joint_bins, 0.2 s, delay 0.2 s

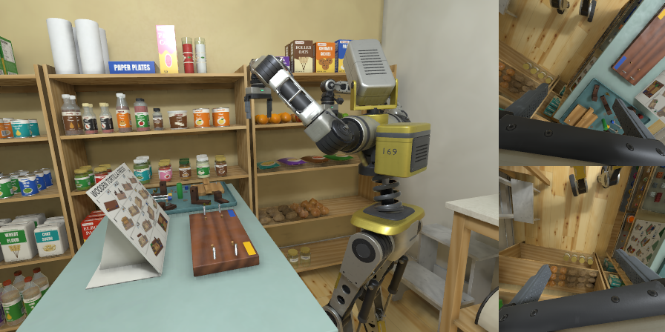R joints 135 45 -105 109 -55 97 -119, 363 -179 343, 0 0 -100, 0 100 0, 110. L joints 144 23 -127 69 -42 100 -146, 468 177 426, 0 0 -100, 0 100 0, 110. Torso joints 458. Base. Camera -443 933 439, 78 -59 -20, -61 -79 -4

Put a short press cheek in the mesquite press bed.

128 128 128 129 128 128 129 255 129 129 128 129 128 128 128 255 128 161 129 142
